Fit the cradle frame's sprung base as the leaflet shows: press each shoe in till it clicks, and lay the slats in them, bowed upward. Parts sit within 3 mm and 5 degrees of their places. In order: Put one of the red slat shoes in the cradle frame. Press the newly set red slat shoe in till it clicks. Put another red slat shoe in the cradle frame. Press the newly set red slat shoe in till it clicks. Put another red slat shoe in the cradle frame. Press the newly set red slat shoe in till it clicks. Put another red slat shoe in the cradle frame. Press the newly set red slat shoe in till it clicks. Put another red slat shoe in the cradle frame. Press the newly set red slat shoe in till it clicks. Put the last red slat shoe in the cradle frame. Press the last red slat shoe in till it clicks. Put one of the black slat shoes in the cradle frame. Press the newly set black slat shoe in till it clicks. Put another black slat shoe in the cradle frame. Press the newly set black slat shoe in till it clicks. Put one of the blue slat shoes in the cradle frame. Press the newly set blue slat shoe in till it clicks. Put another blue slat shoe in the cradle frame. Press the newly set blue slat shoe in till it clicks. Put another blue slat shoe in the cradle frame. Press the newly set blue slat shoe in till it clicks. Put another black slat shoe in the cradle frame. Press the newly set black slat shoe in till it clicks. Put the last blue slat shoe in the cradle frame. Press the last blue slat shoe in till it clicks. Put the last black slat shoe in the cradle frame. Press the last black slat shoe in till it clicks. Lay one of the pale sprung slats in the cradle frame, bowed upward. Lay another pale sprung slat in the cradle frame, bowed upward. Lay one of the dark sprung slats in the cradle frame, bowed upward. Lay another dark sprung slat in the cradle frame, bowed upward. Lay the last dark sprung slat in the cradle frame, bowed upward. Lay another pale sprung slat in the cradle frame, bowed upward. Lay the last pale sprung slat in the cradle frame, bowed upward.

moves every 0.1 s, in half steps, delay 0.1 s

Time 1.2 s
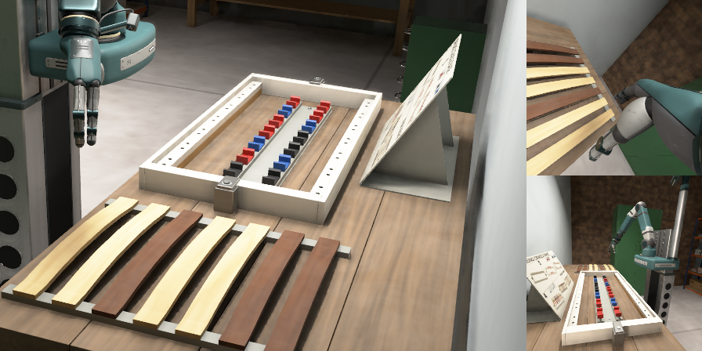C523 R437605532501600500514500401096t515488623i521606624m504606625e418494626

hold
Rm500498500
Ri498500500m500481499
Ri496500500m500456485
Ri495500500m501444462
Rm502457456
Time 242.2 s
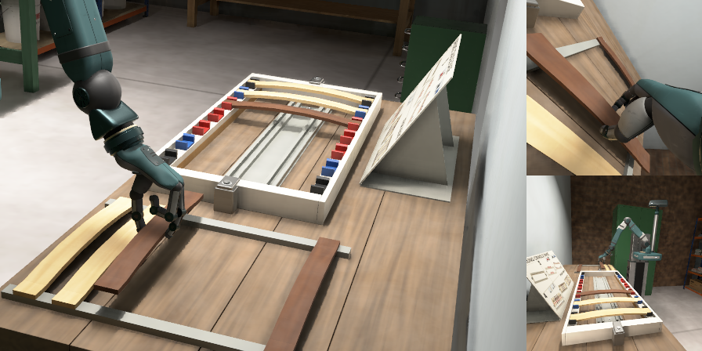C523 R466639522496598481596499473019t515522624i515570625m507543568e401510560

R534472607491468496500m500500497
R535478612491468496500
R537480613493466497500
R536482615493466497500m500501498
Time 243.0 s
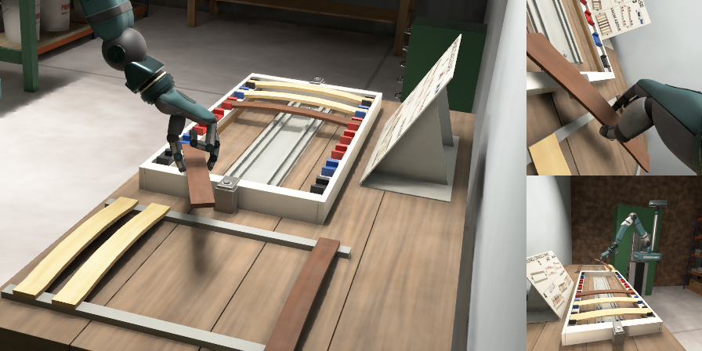C523 R481630565513595470598492520020t515522624i515570625m507545563e401505580

R537486617494468495500
R537486617492468494500
R537488619492468494500
R537488619492468494500
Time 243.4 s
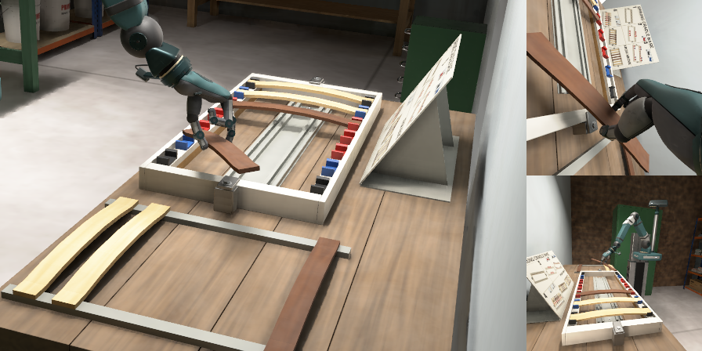C523 R488627588524592469590490542020t515522624i515570625m507545563e403506589

R535488618494470495500
R536486616494470495500
R536486616492470494500
R536486616492472494500
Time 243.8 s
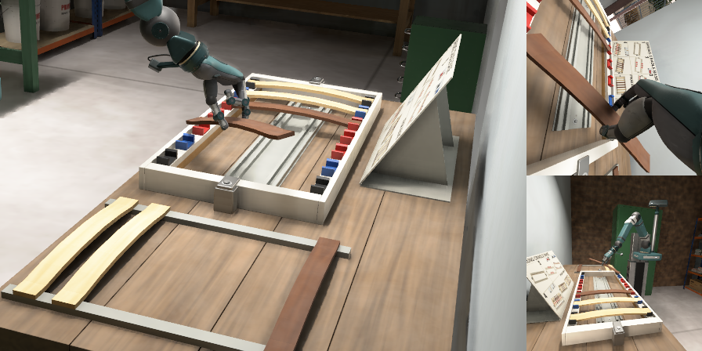C523 R496624611534589471579491561020t515522624i515570625m507545563e405508597

R536486616494472493500
R534488616494474495500
R535486614494474495500
R535486614492474494500
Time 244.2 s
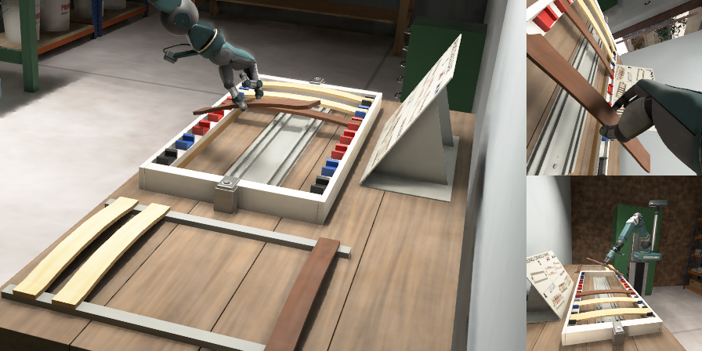C523 R504621633542586473565492575020t515522624i515570625m507545563e408513606

R534488616493476492500
R534492616494476493500
R535496614494478495500
R535498614492478494500
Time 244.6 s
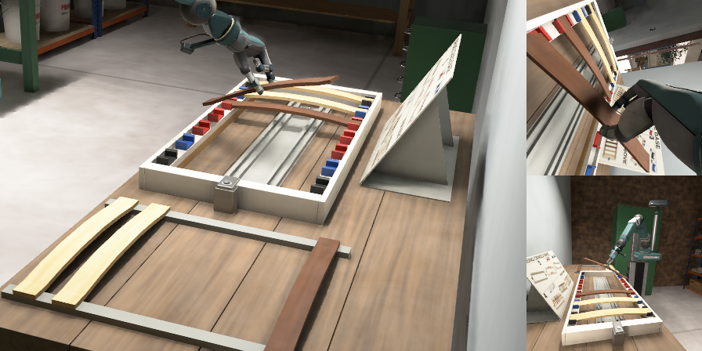C523 R511619656550583476551494586020t515522624i515570625m507545563e412520615

R535498614492478494500
R535498614492478494500
R534498611494480495500
R532498606494482495500
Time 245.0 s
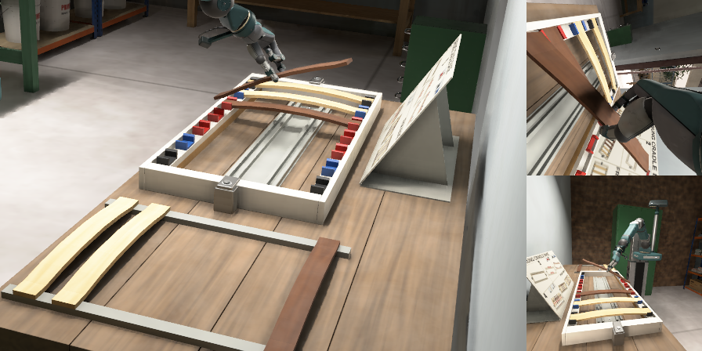C523 R519619679557580479537498593020t515522624i515570625m507545563e416532625

R525498583495486496500
R517498557497490496500
R508498530
R501500512501498498500
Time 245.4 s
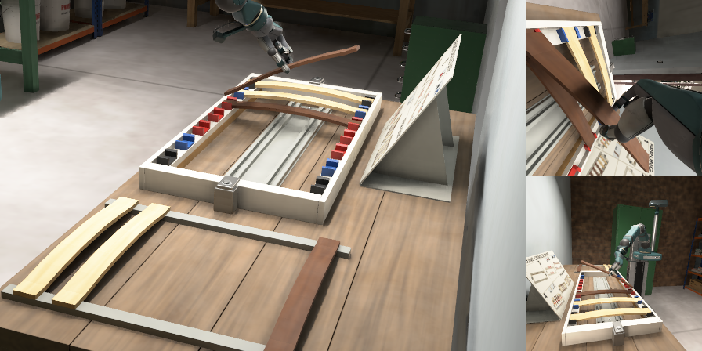C523 R524619694560578482529501596020t515522624i515570625m507545563e418543631

hold
hold
B499500500
B490500500
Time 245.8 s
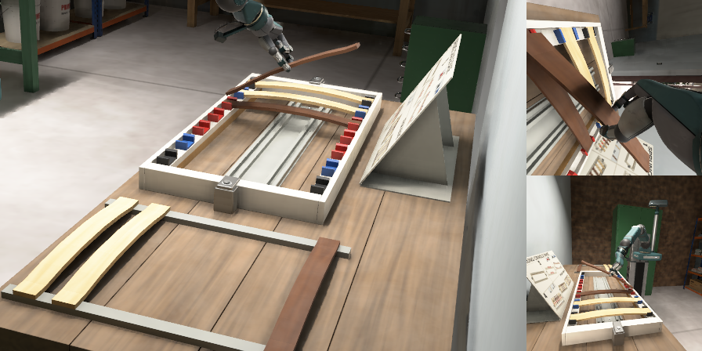C523 R524619695560578482528500596020t515522624i515570625m507545563e418543631

B475500500
B460500500
B451500500
B452500499
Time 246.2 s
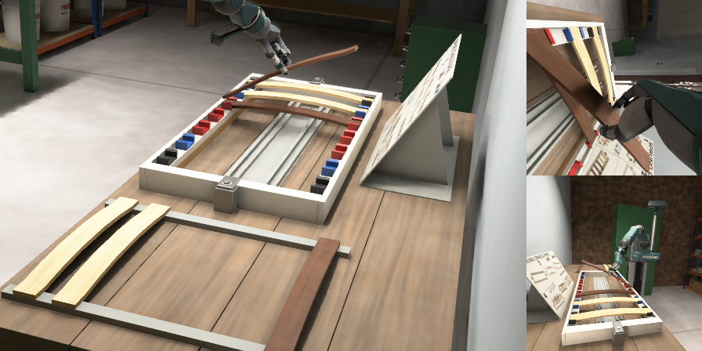C523 R521619684560578482528500596020t515522624i515570625m507545563e414543617

B461500499
R501500503 B478500500
hold
hold
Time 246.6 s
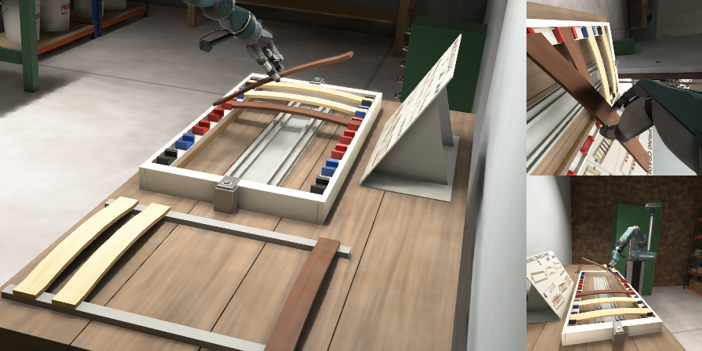C523 R517618670561578482529500596020t515522624i515570625m507545563e411542607

hold
hold
hold
hold
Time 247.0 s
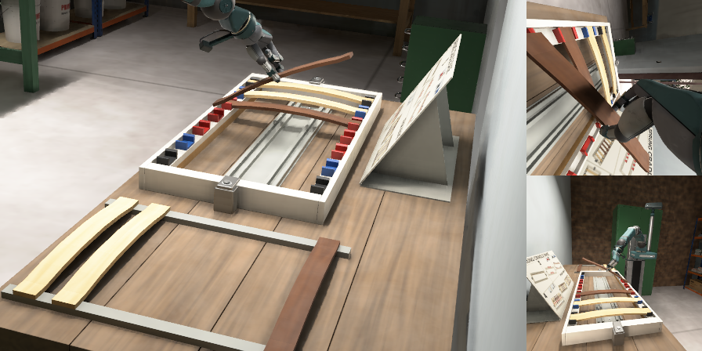C523 R517618671560578482529500596020t515522624i515570625m507545563e411543607

hold
hold
R498508499
R498520499502502501500
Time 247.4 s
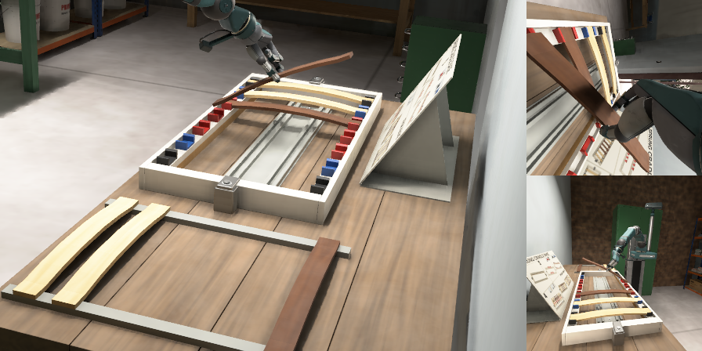C523 R517619671560578482529500596020t515522624i515570625m507545563e411543607

R498528499
R500532500
R503536499
R505540498
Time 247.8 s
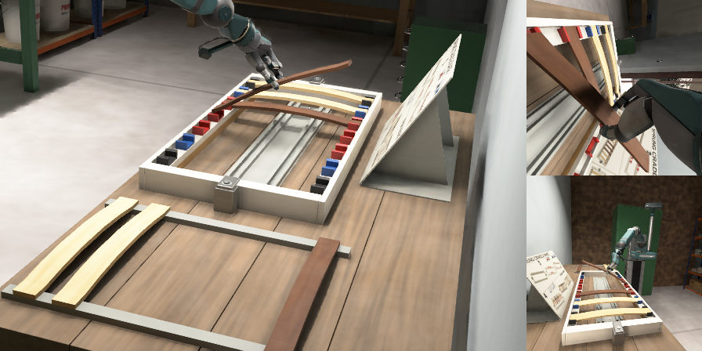C523 R517625671560578482529499596020t515522624i515570625m507545563e413546608

R508552497501500498500
R510560498
R508566497
R505562498
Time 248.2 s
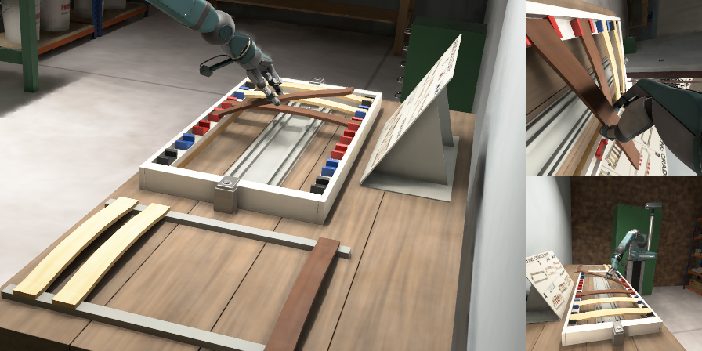C523 R519636671560578482530499596020t515522624i515570625m507545563e415555609

R500548500t503516496m500501499
R498534499
R497522501
R497516501t502512497i501488497
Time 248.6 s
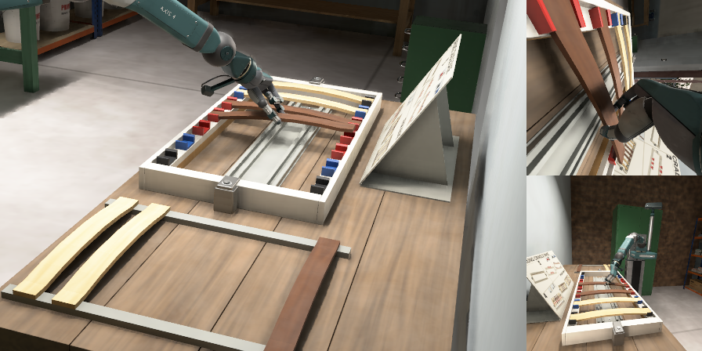C523 R519645670561578482530499595020t515523624i515570625m507545562e416561609

R497510501t501504499i501496499
Rt500499500i500501500
Rt500497500i500503500
Rt500495500i500505500
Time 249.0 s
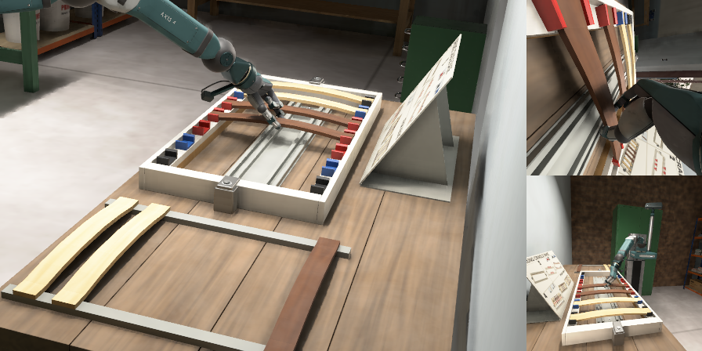C523 R519647671561577482530499595023t514521624i515571625m507545562e416562609

Rt501493500i500508500m500499505
R500500500500500500500t501495500i500506500m500498507
Rt501498500i500503500m500499508
Rm500499507
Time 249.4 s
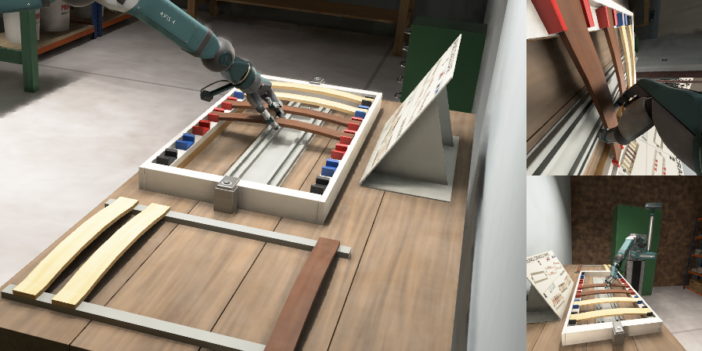C523 R519647671561577482530499596032t515515624i515579625m507544568e416562609

hold
Rm500500503
hold
hold
R500480500t500499500i500501500
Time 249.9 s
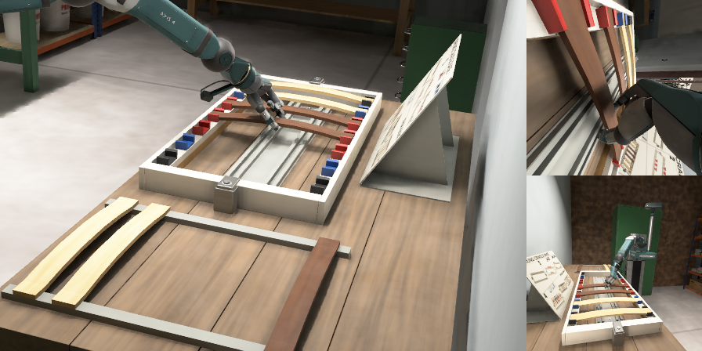C523 R519647671561577482530499595031t515515624i515579625m507544574e416562609

R501462494
R502452468502506501500
R502456435507514503500
R504472407511522505500
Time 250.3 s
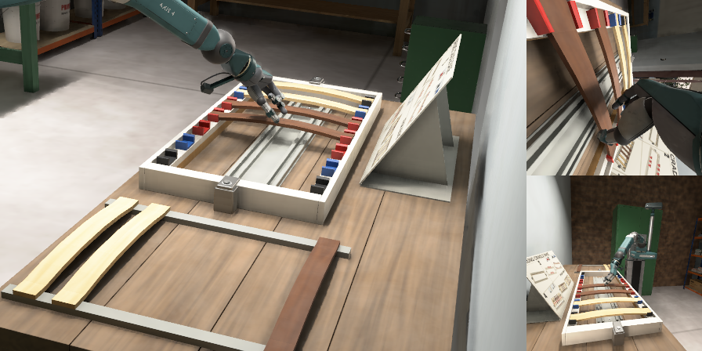C523 R519640666560578481532498595032t515514624i515579625m507544574e416552606

R508490391512526508500
R508500384512526508500
R510500381512528508500
R508500380512528508500
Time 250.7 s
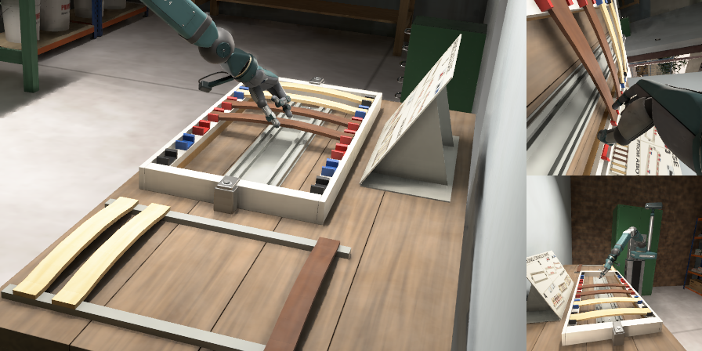C523 R520638645553582478549492587032t515514624i515579625m507544574e417542597

R509500378512528508500
R508500380512528508500
R509500378512530508500
R509500378512530508500
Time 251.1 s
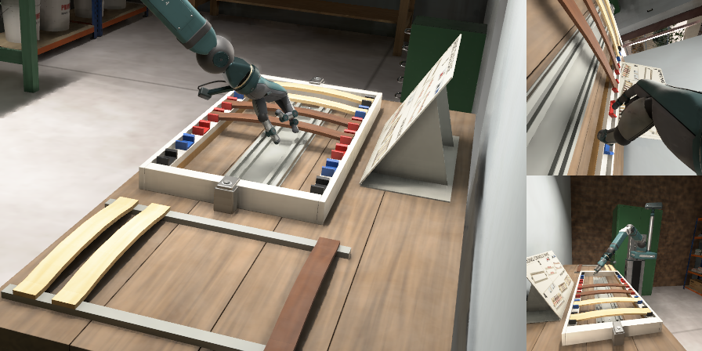C523 R521638621543587476566488574033t515514624i515579625m507544574e418536587

R509500378512530508500
R509500378512530508500
R507500377512530508500
R507500377512530508500
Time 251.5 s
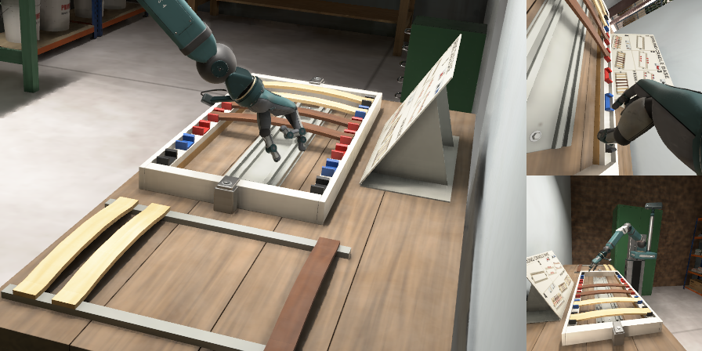C523 R523638596533591475581486557033t515514624i515579625m507544574e419534576

R507500377512530508500
R509500378512532508500
R509500378512532508500
R507502377512532508500
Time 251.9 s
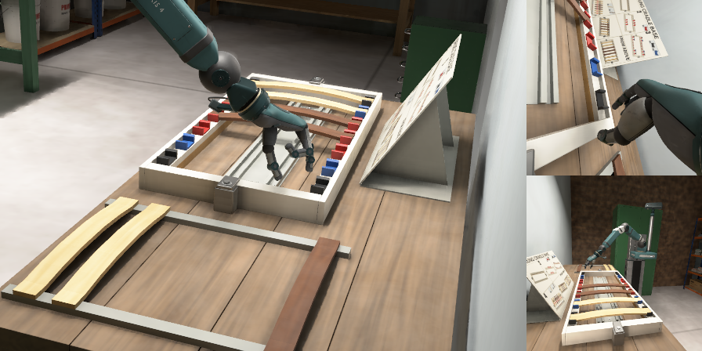C523 R524638572522595477592487536033t515514624i515579625m507544574e420534566

R505504376511530505500
R505510376511530505500
R507514377513532506500
R507516377512532508500
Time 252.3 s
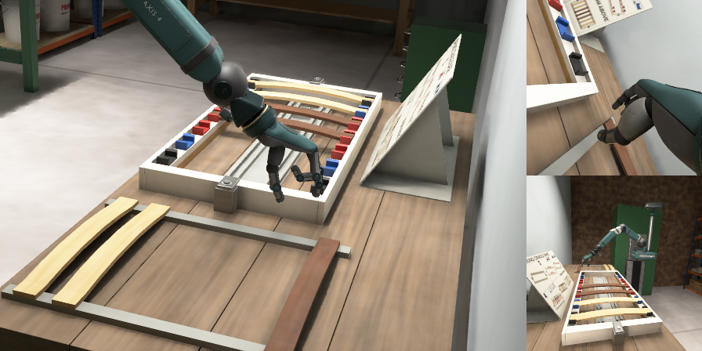C523 R525640548513597482598489514033t515514624i515579625m507544574e422537555

R506516379512530508500
R506516379511530505500
R506516379511530505500
R506514381511528505500
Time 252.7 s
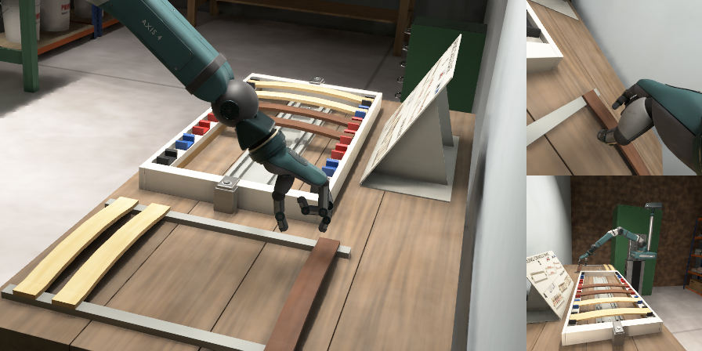C523 R527643524505599488599494491033t515514624i515579625m507544574e423545544

R505514387511528505500
R503512410509522504500
R500508438505514503500
R500502467502506501500
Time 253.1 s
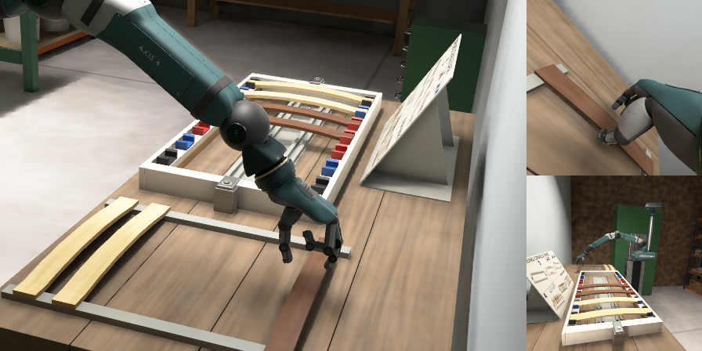C523 R528646504499600496596500473033t515514624i515579625m507544574e424556536

hold
R499500497500500500500
R500500500
hold
hold
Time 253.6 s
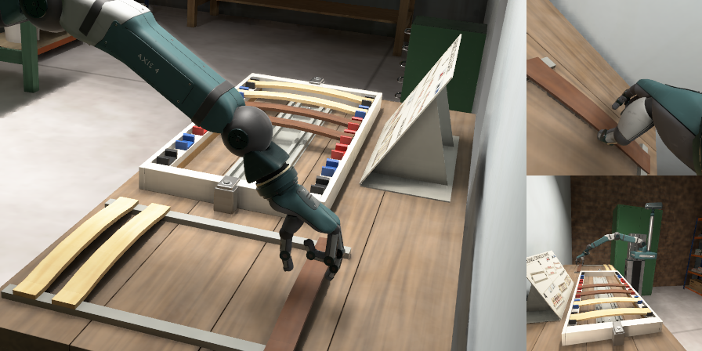C523 R528646501499600496596500471033t515514624i515579625m507544574e424557535

R500512500
R500524500
R500530500
R502528501t500505500i500495500
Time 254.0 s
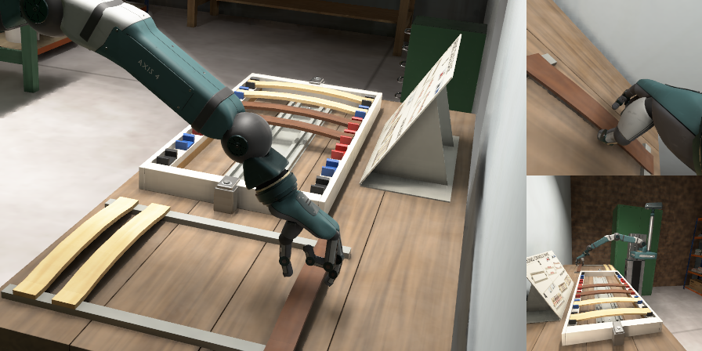C523 R528650501499600496596500471033t515514624i515579625m507544574e425559535

R499520502
R500510500t500505500i500495500
Rt500504500i500495500
Rt500504500i500495500
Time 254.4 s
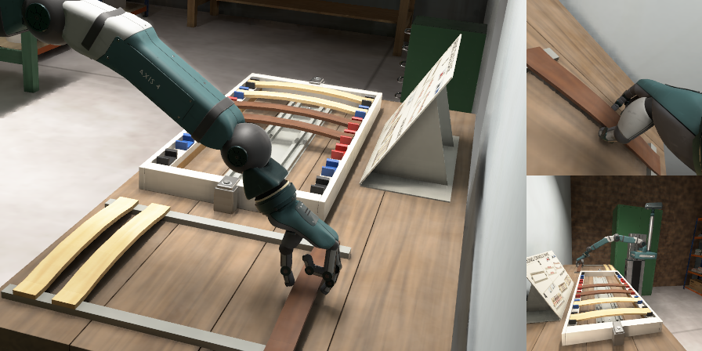C523 R528653501499600496596500471025t515519624i515574625m507544574e425562535

Ri500495500
Rt500499500i500495500
Rt500503499
Rt500510498i501491498m500500498
R500496500t501517496i502487496m500500497
R500482500i502486496m500500497
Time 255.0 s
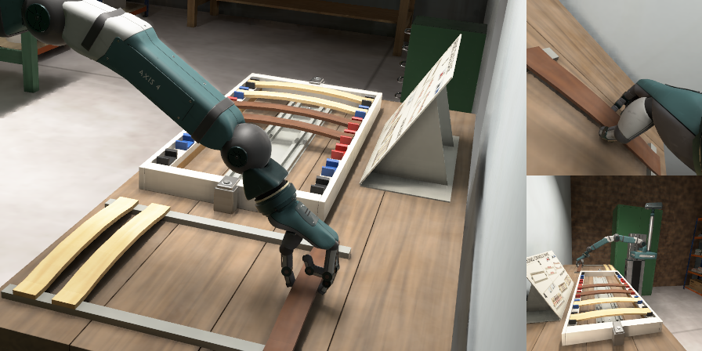C523 R528653501499600496596500471021t515521624i515569625m507544573e425561535

R499462502t501517497i502485496m500500497
R499436506m500500497
R499422515500498500500m500500497
R496430547496488498500m500500497
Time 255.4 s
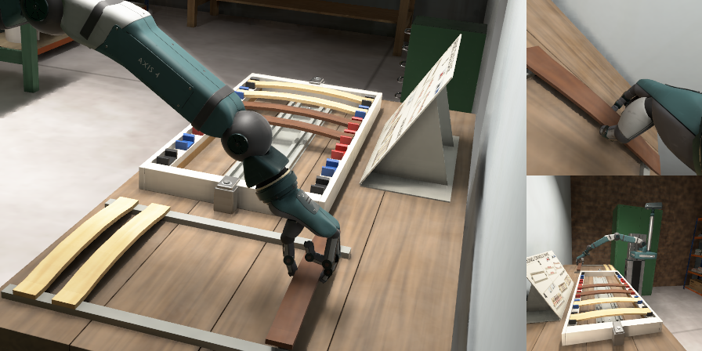C523 R528644502499600496596500472020t515522624i515569625m507544569e423553536

R490450582491480496500
R488466605489474495500m500500497
R489474612489474495500
R491478613489472495500m500500497
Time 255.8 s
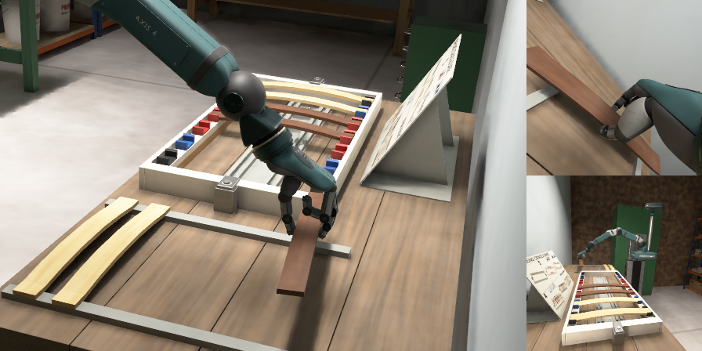C523 R526634518504599490599495486020t515522624i515569625m507544566e420538545

R490476615489472495500
R489476617489472495500
R487478616489472495500t502516496m500501499
R489482617489472495500
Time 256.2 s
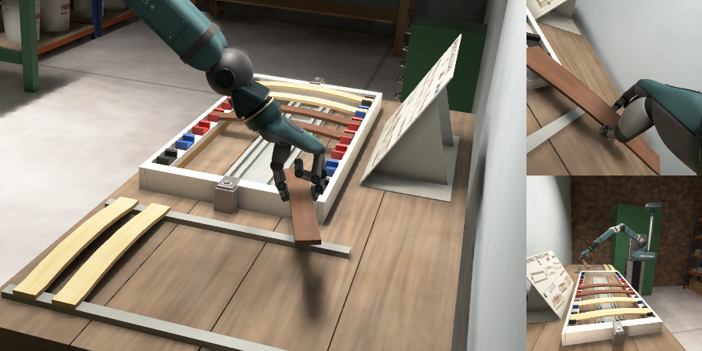C523 R524629541511598483599490507020t515522624i515569625m507544563e417529555

R489482617491472496500
R489482617489470495500
R487482616489470495500
R487482616489470495500
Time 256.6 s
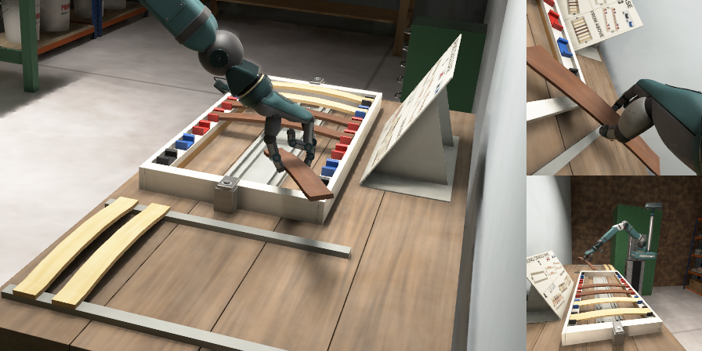C523 R522626564519596479595488528020t516522624i515569625m507545563e414524564

R487482616489472495500
R489482617490472493500
R487482616490472493500
R487484616489470495500
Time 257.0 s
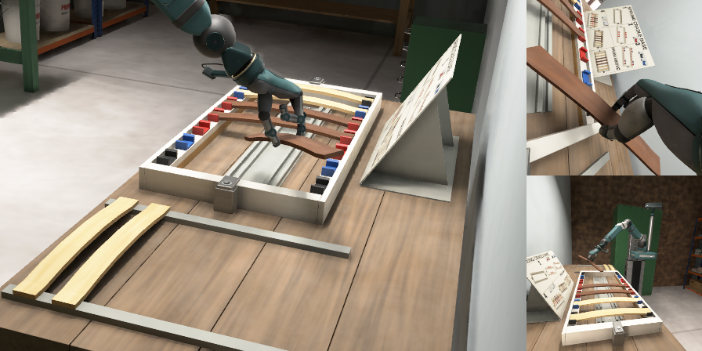C523 R520622587528593476587486548020t516522624i515569625m507545563e412522574

R487484616489470495500
R487482616490472493500
R487482616490472493500
R486482617489472495500
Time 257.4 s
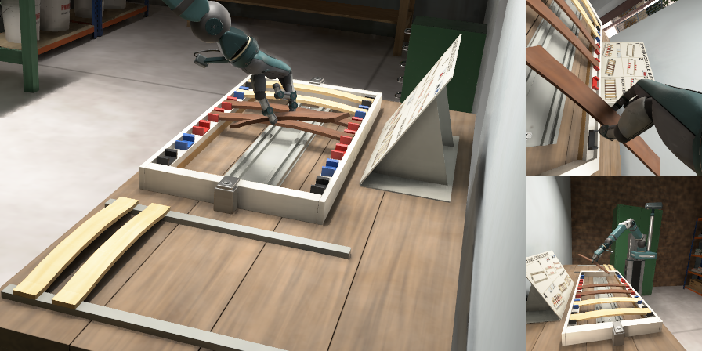C523 R517618610537590476574487566020t516522624i515569625m507545563e410522582

R486484617489472495500
R487486616490472493500
R485490615490472493500
R485492615490472493500
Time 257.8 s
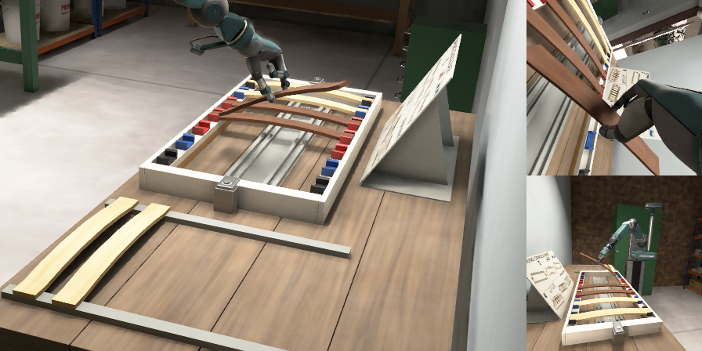C523 R515615633545586477559491580020t516522624i515569625m507545563e408524591

R485494615490472493500
R485496615490474493500
R487496616490474493500
R486496613490474493500
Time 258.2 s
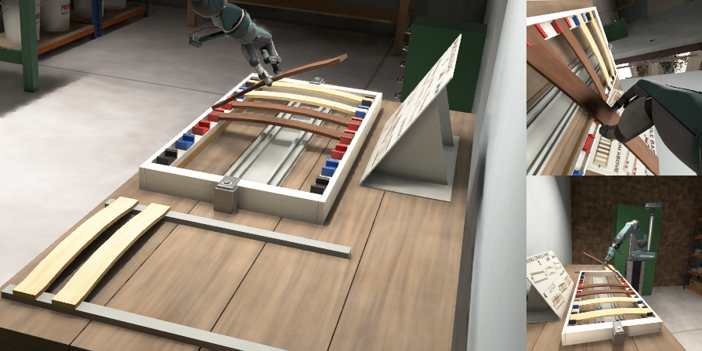C523 R513614656553582480542495591020t516522624i515569625m507545563e408530601

R485498606491476496500
R489498583493482497500t500516496
R492498558495488496500
R494498531499494497500
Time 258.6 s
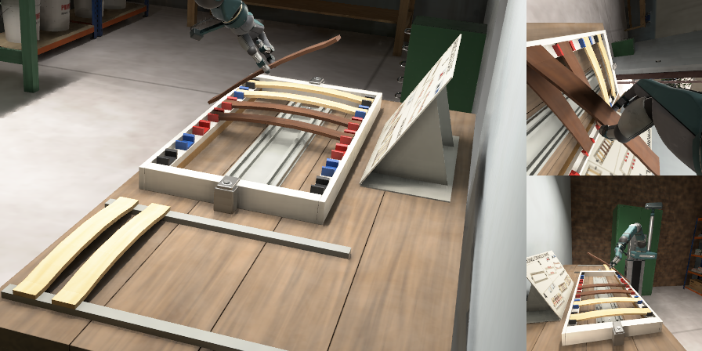C523 R511614675558580483528500596020t516522624i515569625m507545563e408538608

hold
hold
hold
B499500500
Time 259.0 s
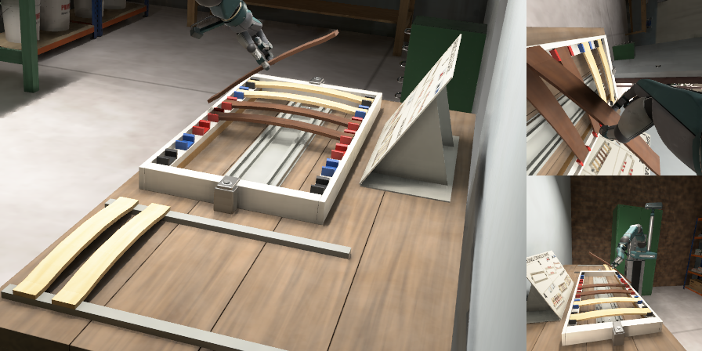C523 R511613677559579484526500597020t515522624i515569625m507545563e408538609

B490500498
B475500495
B460500492
B452500491
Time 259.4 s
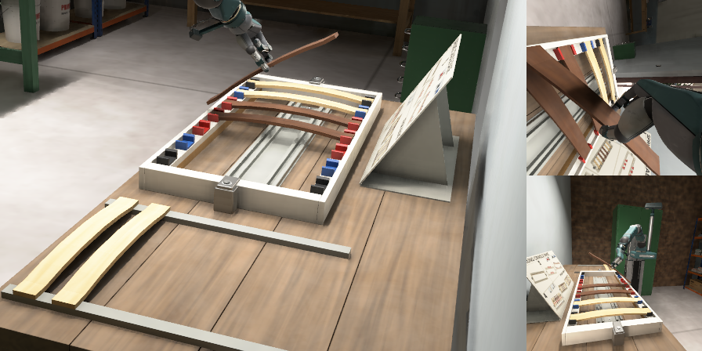C523 R510614671559579484527500596020t515522624i515569625m507545563e406538599

B453500490
B463500492
B478500495
hold
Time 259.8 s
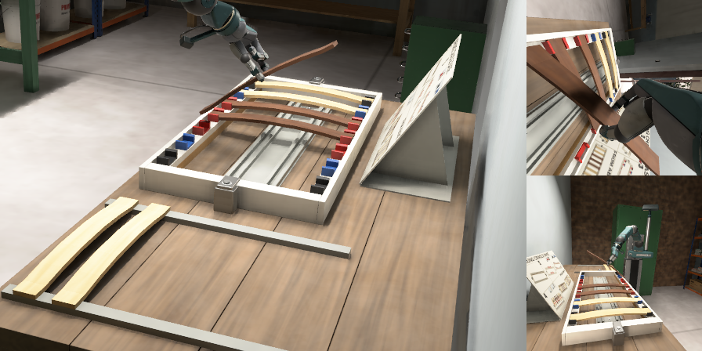C523 R507613649559579483529499596020t515522624i515569625m507545563e403538583

hold
hold
hold
B500500500
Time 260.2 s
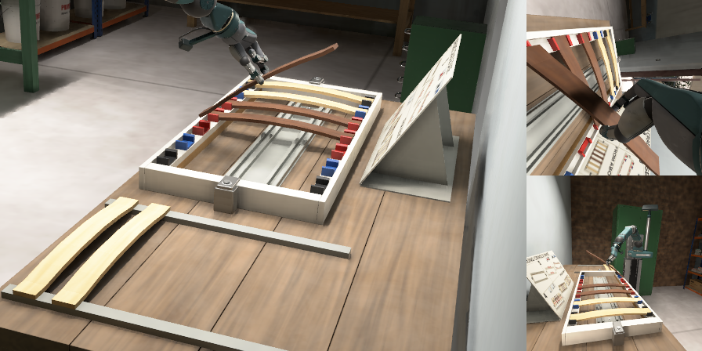C523 R507614649559579482529500596020t515522624i515569625m507545563e403538583

R499500502
hold
hold
hold
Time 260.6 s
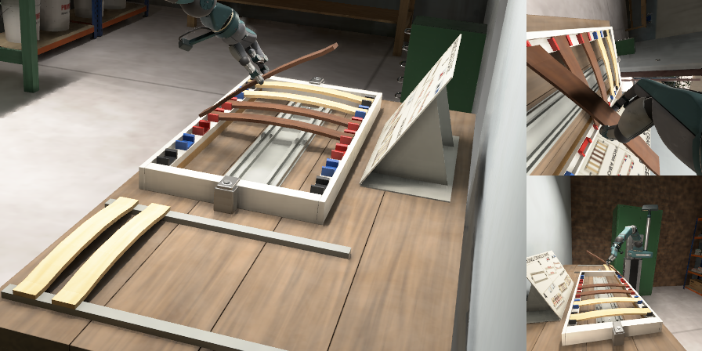C523 R507613649559579482529500596020t515522624i515569625m507545563e403538583

hold
R496508498
R495516497
R496526498498498499500
R498532499
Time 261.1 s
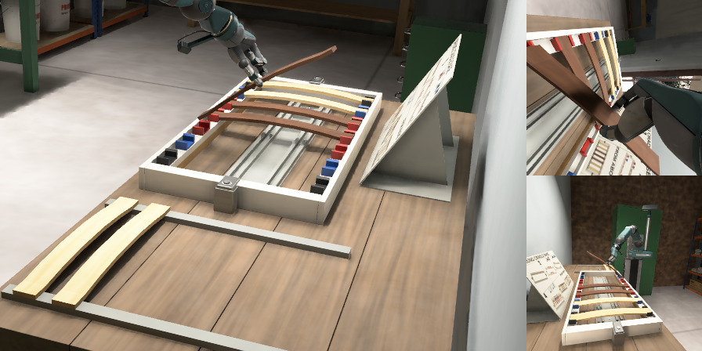C523 R507616648559579482529500596020t515522624i515569625m507545563e403539583

R501534498
R505536498
R513544495501500498500
R519556493499500497500
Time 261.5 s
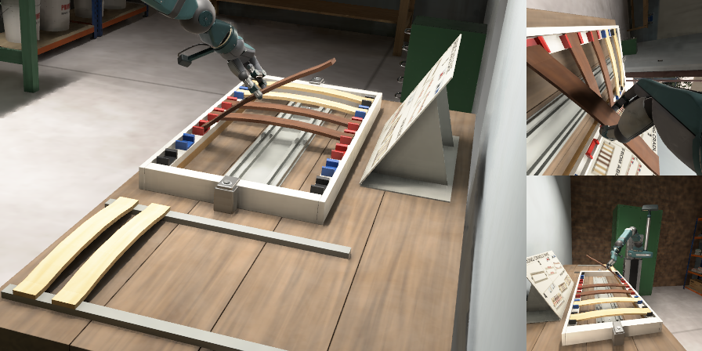C523 R508625648559578482529500596020t515522624i515569625m507545563e405544584

R520562494500500496500
R515564496
R508564497
R505560498
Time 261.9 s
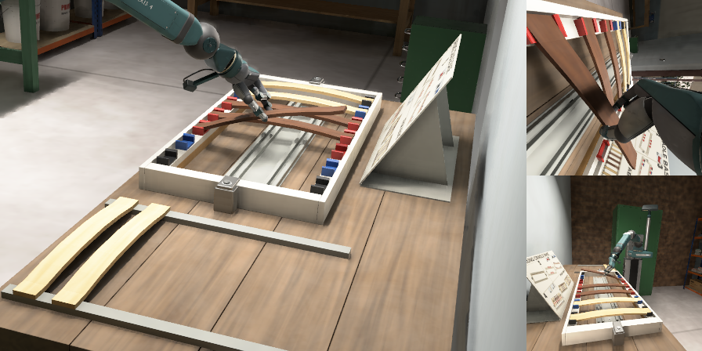C523 R511637647561577482529500596020t515522624i515569625m507545563e408554585

R504548497
R500534500
R497522501
R498518499t502512498i502488498
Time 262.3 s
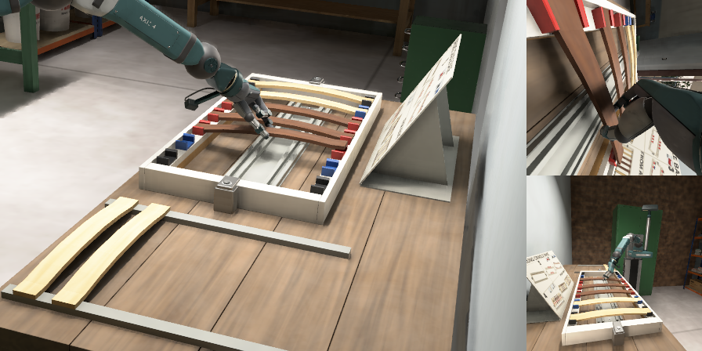C523 R512646647561577482529500596020t514522624i515570625m507545563e409560586

Rt501504499i501496499
R497502501t500499500i500501500
Rt500497500i500503500
Rt500495500i500505500
